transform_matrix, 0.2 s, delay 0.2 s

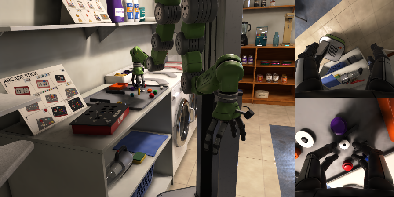R 179 -665 23, 0 0 -100, 34 -94 -1, 36, tips 19 -26 147, 18 26 146, -18 26 147, -18 -26 147. L 85 438 76, 0 0 -100, 92 39 0, 126, tips 18 74 147, 18 -74 147, -18 -74 147, -18 74 147. Base. Camera 498 1123 477, -20 -93 -29, -97 23 -5
right matrix: 0.939 0.343 -0.002 0.179 0.343 -0.939 0.005 -0.665 0.000 -0.005 -1.000 0.023; gripper: 0.036; thumb: 0.019 -0.026 0.147; index: 0.018 0.026 0.146; middle: -0.018 0.026 0.147; ring: -0.018 -0.026 0.147
left matrix: -0.386 0.923 0.000 0.085 0.923 0.386 0.001 0.438 0.001 0.000 -1.000 0.076; gripper: 0.126; thumb: 0.018 0.074 0.147; index: 0.018 -0.074 0.147; middle: -0.018 -0.074 0.147; ring: -0.018 0.074 0.147
base: 0.000 0.000 0.000

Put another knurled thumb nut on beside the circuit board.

right matrix: 0.939 0.344 0.000 0.179 0.344 -0.939 0.000 -0.665 0.000 0.000 -1.000 0.019; gripper: 0.034; thumb: 0.019 -0.023 0.147; index: 0.018 0.024 0.146; middle: -0.018 0.024 0.147; ring: -0.018 -0.024 0.147
left matrix: -0.385 0.923 -0.001 0.085 0.923 0.385 0.000 0.438 0.001 -0.001 -1.000 0.076
